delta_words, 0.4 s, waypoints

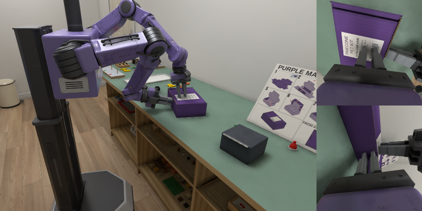R 65 423 981, 96 25 14, 25 -97 3, 12. L 129 388 989, 16 99 2, -98 16 -14, 19. Base. Camera 1274, 1 42 91, 100 -1 0

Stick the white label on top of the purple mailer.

R right 3 down 1 tipaway 0 L left 7 down 4 tipleft 1 open 1 B500500499
